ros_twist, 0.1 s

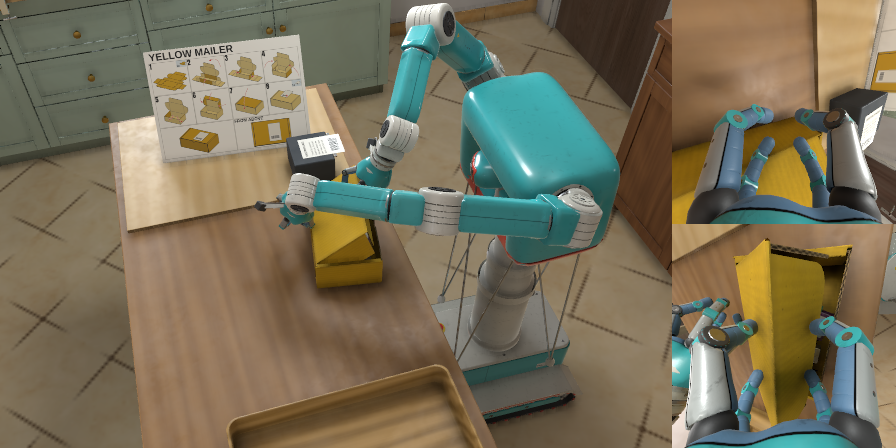R 479 30 143, 43 -6 -90, -53 79 -31, 76, tips 0 -45 123, 44 0 123, 0 45 124, -45 0 123. L 625 -9 94, 3 -53 -84, 60 -67 44, 36, tips 0 25 123, 25 0 123, 0 -25 123, -25 0 123. Base. Camera 792 1161 1329, -15 -66 -73, -97 24 -2

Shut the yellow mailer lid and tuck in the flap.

right_twist: {linear: {x: 0.003, y: -0.001, z: 0.036}, angular: {x: 0.04, y: 0.19, z: 0.00}}
right_gripper: {position: 0.074}
right_thumb: {thumb_x: 0.000, thumb_y: 0.000, thumb_z: 0.000}
right_index: {index_x: 0.000, index_y: 0.000, index_z: 0.000}
right_middle: {middle_x: 0.000, middle_y: 0.000, middle_z: 0.000}
right_ring: {ring_x: 0.000, ring_y: 0.000, ring_z: 0.000}
left_twist: {linear: {x: 0.000, y: 0.000, z: 0.000}, angular: {x: 0.00, y: 0.00, z: 0.00}}
left_gripper: {position: 0.036}
left_thumb: {thumb_x: 0.000, thumb_y: 0.000, thumb_z: 0.000}
left_index: {index_x: 0.000, index_y: 0.000, index_z: 0.000}
left_middle: {middle_x: 0.000, middle_y: 0.000, middle_z: 0.000}
left_ring: {ring_x: 0.000, ring_y: 0.000, ring_z: 0.000}
cmd_vel: {linear: {x: 0.000, y: 0.000}, angular: {z: 0.00}}
